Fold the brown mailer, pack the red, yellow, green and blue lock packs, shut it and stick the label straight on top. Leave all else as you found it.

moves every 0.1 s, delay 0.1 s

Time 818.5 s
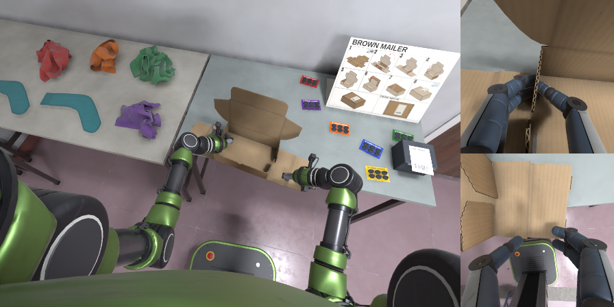C562 R562700325497597526597509476046t500468646i512531646m488531646e552653225 L493707381529563572593500462000t500505643i512492646m488491646e449654264

hold
R499500499
hold
R508506493502502503500t500491500i500508500m500508500
R523518480507504509500t500483500i500517500m500517500
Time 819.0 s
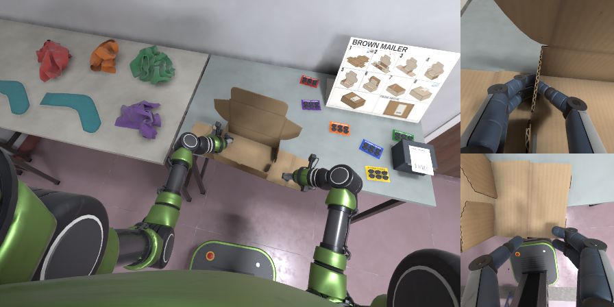C562 R562700325497596526597509475046t500468646i512531646m488531646e552653224 L493707381529563572593500462000t500505643i512492646m488491646e449654264

R537529469511507515500t500476500i500524500m500524500
R544535462514509518500t500474500i500525500m500527500
R543538465515510517500t500480500i500520500m500522500
R537542470513509514500t500487499i500514499
R527546482509506510500
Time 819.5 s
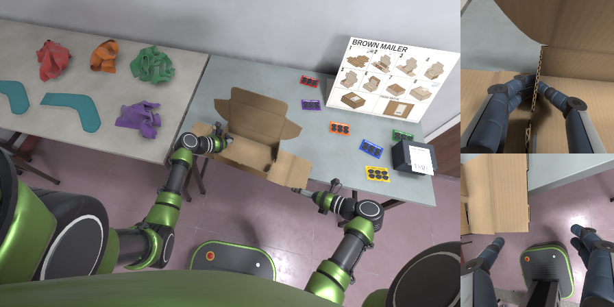C562 R577713312480588543588535469112t500435646i512563647m488565647e544653223 L493707381529563572593500462000t500505643i512492646m488491646e449654264

R517549496
R512542511t500499500i500501500 Li500522488m500520490
R510528522
R509505524500501499500
R506483518500502499500
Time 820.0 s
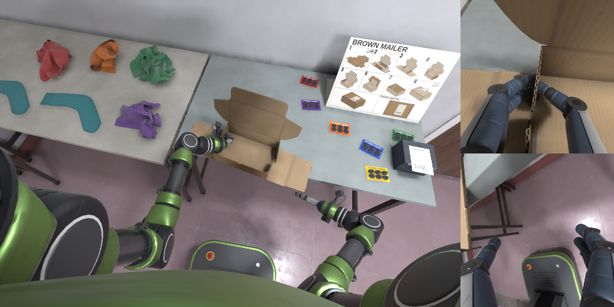C562 R585730314476584549585543468120t500431645i512568646m488568647e551654232 L493707381529563572593500462000t500505643i512492646m488491646e449654264

R501465509500503499500
R497455503500504500500
R492452501501504500500
R488452503502503499500
R483454506502501498500
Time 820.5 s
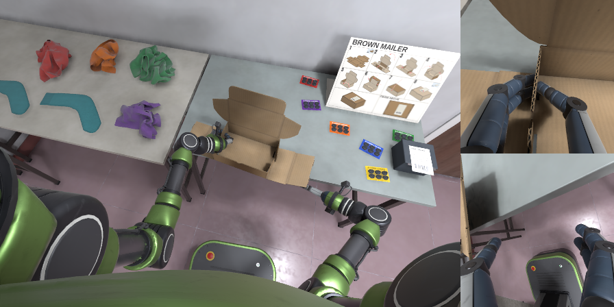C562 R584715318479584550583542464119t500431646i512568646m488568647e549654229 L493707381529563572593500463000t500505643i512492646m488491646e449654264

R479456509501498498500t500499500
R474460513501496498500
R470466517502494497500
R466471521503494497500
R463476523504494496500
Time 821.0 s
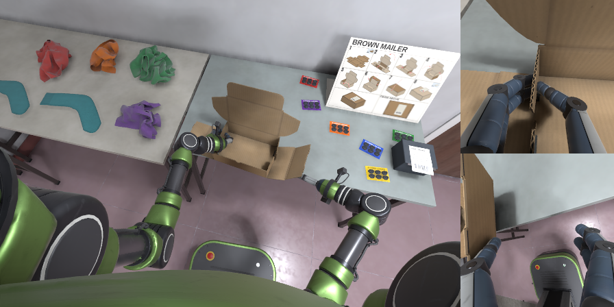C562 R573696324480584551587539470119t500431646i512568646m488568647e546653223 L493707381529563572593500463000t500505643i512491646m488492645e449654264

R461480524504494496500
R460484525505495496500t500498499
R461488528505495497500
R462492530506494498500
R469495526505495499500
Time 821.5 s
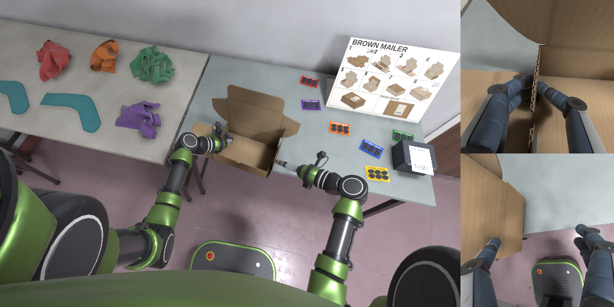C562 R558690335481582555591536478119t500431646i512568646m488568647e549653221 L493707381529563572593500463000t500505643i512492646m488492646e449654264

R481497516
R491500506501499500500 Lt500481490i500523487m500519491
Rt500496499
hold
hold
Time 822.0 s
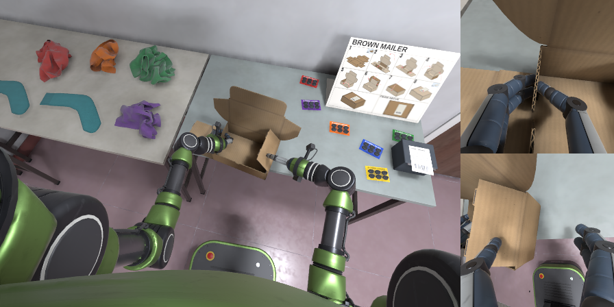C562 R551689340479580557592536483119t500432646i512568646m488568647e552653224 L493707381529563572593500463000t500506644i512492646m488491646e449654264

Rt500497499
R498501503501502500500t500506500i500492500m500493500
R495502511504505501500t500512500i500488500m500489500
R492504519507508502500t500512500i500488500m500489500
R490505523508510503500t500512500i500488500m500490500
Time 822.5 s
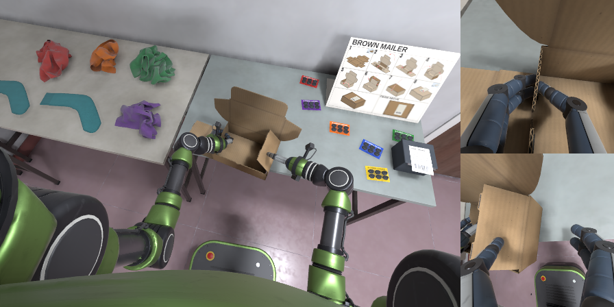C562 R550690343481577560590538480099t500441646i512557647m488558647e553653223 L493707381529563572593500463000t500506644i512492646m488491646e449654264

R489505525509511503500t500512500i500488500m500489500
R489505525509511503500t500511500i500490500m500489500
R489505525510511502500t500505500i500495500m500496500
R489505525509511502500t500503500i500497500m500496500
R489505524509511503500t500503500i500497500m500498500
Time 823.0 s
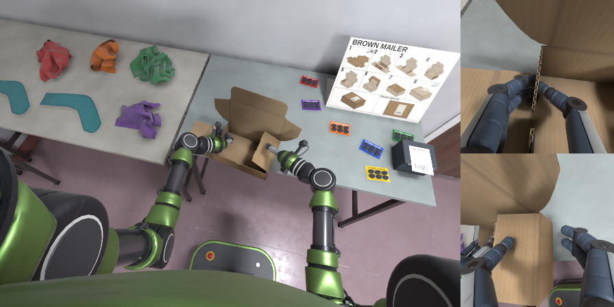C562 R546691354487568572585545473075t500453645i512545647m488547647e554653224 L493707381529563572593500463000t500506644i512492646m488491646e449654264

R489505524509511503500t500508500i500494500m500494500
R491504520508510503500t500513499i500490499m500491499
R494503513t500498500i500501500m500499500
hold
Rt500491500m500503500
